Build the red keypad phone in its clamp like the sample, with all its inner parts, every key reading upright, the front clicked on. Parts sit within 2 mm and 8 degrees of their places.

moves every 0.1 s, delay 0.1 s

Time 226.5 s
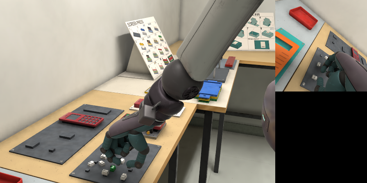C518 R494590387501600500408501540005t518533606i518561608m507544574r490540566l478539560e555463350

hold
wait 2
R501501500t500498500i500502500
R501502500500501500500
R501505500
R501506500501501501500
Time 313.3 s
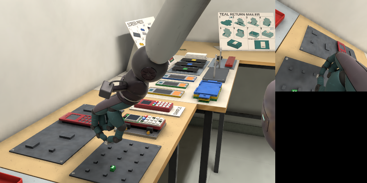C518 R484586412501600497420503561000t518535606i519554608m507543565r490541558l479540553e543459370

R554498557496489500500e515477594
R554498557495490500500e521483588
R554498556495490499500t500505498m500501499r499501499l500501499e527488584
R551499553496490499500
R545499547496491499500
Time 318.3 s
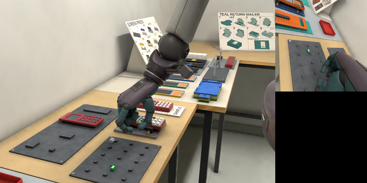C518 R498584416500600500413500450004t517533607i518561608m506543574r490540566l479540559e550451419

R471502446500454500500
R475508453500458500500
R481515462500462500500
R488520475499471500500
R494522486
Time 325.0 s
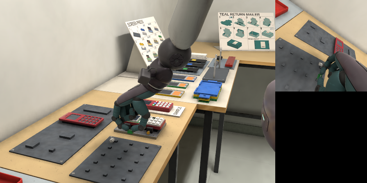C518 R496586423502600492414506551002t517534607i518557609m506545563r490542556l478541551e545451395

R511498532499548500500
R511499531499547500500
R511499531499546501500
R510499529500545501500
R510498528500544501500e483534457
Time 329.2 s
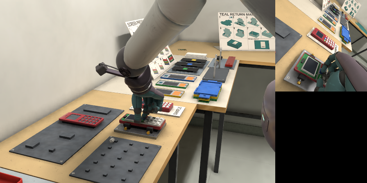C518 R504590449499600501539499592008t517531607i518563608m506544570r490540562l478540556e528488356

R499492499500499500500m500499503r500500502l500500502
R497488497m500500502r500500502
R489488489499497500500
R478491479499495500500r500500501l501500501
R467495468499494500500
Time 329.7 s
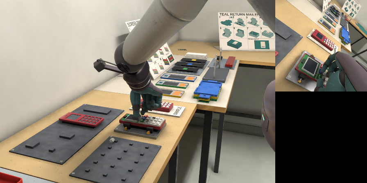C518 R502586447499600501538500593008t517531606i518563608m506544574r490540565l478540559e529487355

R458498459500493500500
R456503458500492500500
R461510462499492499500
R471516471499494499500
R483518483499496500500
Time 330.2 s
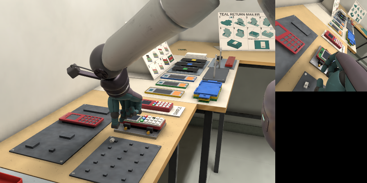C518 R487587432500600500529500596008t517531606i518563608m506544574r490540566l479540559e532489348

R493516492
R498510497
hold
hold
hold
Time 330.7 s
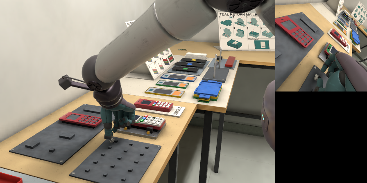C518 R484592429500600500526500596008t517531606i518563608m506544574r490540566l479540559e531493347

hold
R501503501
R501507501
R500510501
R500510501
R501508500500499500500
R501506500
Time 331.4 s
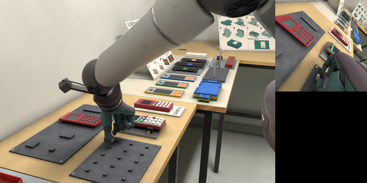C518 R484595429500600500527500596008t517531606i518563608m506544574r490540566l479540559e530495348

hold
hold
hold
hold
Rt500505500i501495500
hold
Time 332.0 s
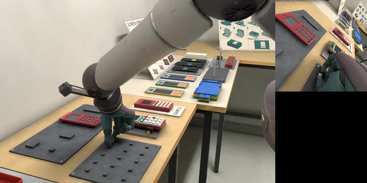C518 R484596429500600500526500597007t517531606i518563608m506544574r490540566l479540559e530496348

Ri500495500
Rt500502500i500495500
Rt500498500i500499500
Rt500500498i500498498m500500499r500500499l500500499
Rt501503497i501497497m500500497r500500497l500500497
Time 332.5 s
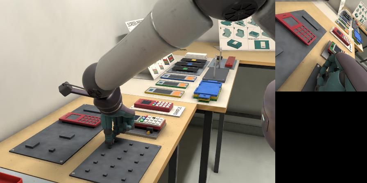C518 R484596429500600500526500597002t517534607i518557608m506544574r490540566l479540559e530496348

Rt501505498i501495498
R501499501501500504500m500500497r500500497l501500497
R501499501503500511500t500504498m500500497r500500497
R501500500505500517500m500500497l501501498
R502500500506501521500m500500497r500500497l500500498
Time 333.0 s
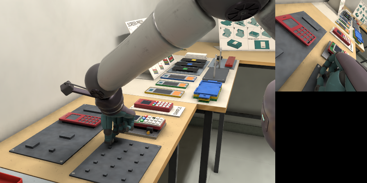C518 R484596429495600501526500597001t518534606i519557608m506544569r490540561l479540555e530496347

R502500500505500519500
R502500501504500514500m500500497r500501497l500500498
R501500501
R501499501501500503500m500500497r500501498l500501498
hold
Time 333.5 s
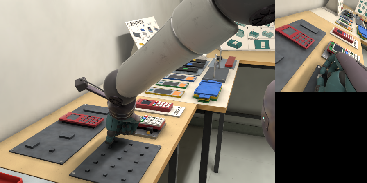C518 R483596429475597506526500597001t518534606i519557608m506544565r490541558l479540552e535496341

hold
Rt500503498i500496498m500501499r500501499l500501500
Rt500501499i500499499m500501500r500501500l500500501
Rt500499500i500501500m500500501r500500501
Rt500496501i500503500l500499500
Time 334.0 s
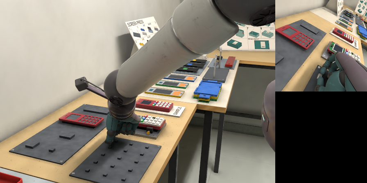C518 R483596429475597507526500597002t518534606i518557608m506545563r490542557l478541552e535496341

R501500500t500495500i500504500r500499500
Rt500498500i499505500m500499504r500499503l500500502
Rm500500506r500499504l500500503
Rt500501500m500499507l501499503
Rm500500505r500500502l501498503
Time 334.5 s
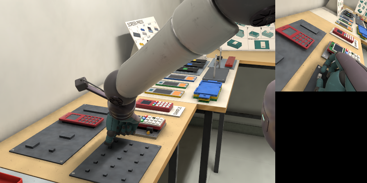C518 R483596429475597507526500597008t518530606i518563608m506544569r490540561l478540554e535497341

R501497501m500500502r500500502l501498503
R501495501499500499500m500500502
R500491501498500493500m500500502r500500502l500500502
R499489501496500486500r500500502
R497488501495500481500r500500502
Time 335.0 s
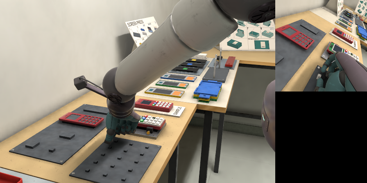C518 R483595429478597505526500597008t518531606i518563608m507543574r491540564l479538558e535496341

R497490501494500479500r500500502l500501501
R498493501495500484500
R500496501497500490500
hold
hold
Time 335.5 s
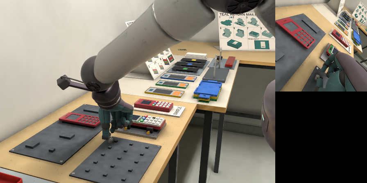C518 R483592429499600500526500597008t518531606i518563608m507543574r491540566l478539559e531493348

R501499500
hold
Rt500499500i500501500
R501501500500501500500
R501502500500502500500t500499500
R501504501500503500500
R502506501
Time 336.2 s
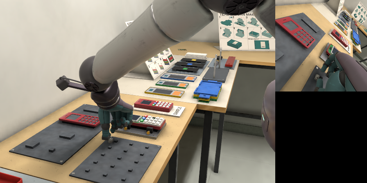C518 R483593429500600500527500596009t518530606i518564608m507543574r491540566l478539559e530494348

R502508501
R502508500
R501507500
R501505500
hold
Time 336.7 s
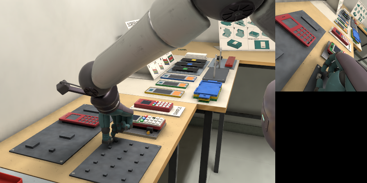C518 R483596429500600500528500596009t518529606i518564608m507543574r491540566l478539559e529496348

hold
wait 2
Rt500505500i501495500
hold
Ri501494500
Rt500502500i500494500
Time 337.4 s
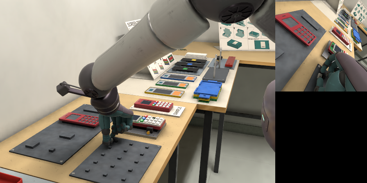C518 R483596429500600500528500596004t518533606i518561608m507543574r491540566l478539559e529496348

Ri500494500
Rt500498500i500499499
Rt500501498i500498497m500500499r500500499
Rt501504497i501497497m500500497r500500497l501500497
R501495501t501503498i501496498
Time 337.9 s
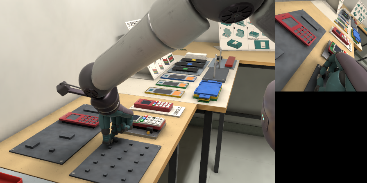C518 R483596429500600500528500596002t517533607i519556608m507543574r491540566l478539559e529496348

R501488501499501501500t500504498i501495498m500500497r500500497
R507479505499502502500m500500497r500500497l500500498
R515471511498503503500m500500497l500500498
R529470522498504503500m500500497r499500497l500501498
R543475534498504504500e507469513
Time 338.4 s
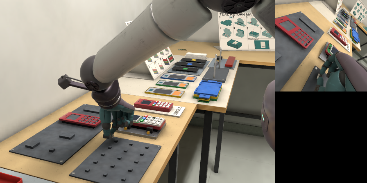C518 R484592430499600499530501595001t518534607i519557608m507543569r491540561l479539555e530492349

R554484542498505505500m500500497r500501497l500501498
R561492547498505505500
R559496546498506505500m500500497r500501498l500501498
R554498541498505505500
R543501532498504504500
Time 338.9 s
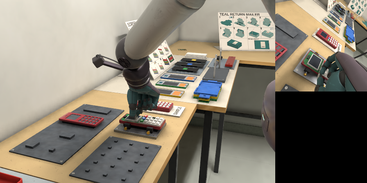C518 R502585445493600496535506593001t518534607i519557608m507543565r490541557l478541552e532480357

R530504521499503503500i501494497m500501499r500501499l500501499
R518505512
hold
Ri501495497m500501500r499501499
hold
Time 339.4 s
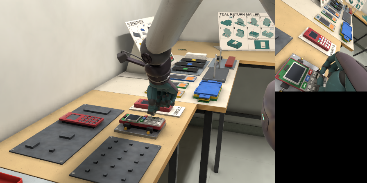C518 R513586453489599495539509592002t518534607i519556608m507544563r490542556l478542551e530475366

R502500501
hold
hold
R500503502500499500500
R500506503
R499507503
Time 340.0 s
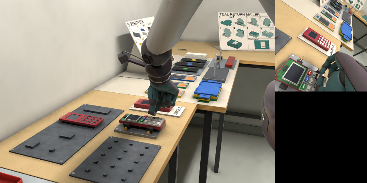C518 R513587454489599495539509592002t518534607i519556608m507545563r490543556l478542551e530475366

R500506502500499500500
R502504501
R503503501500499499500
R502502501502500494500
R499502500505500489500
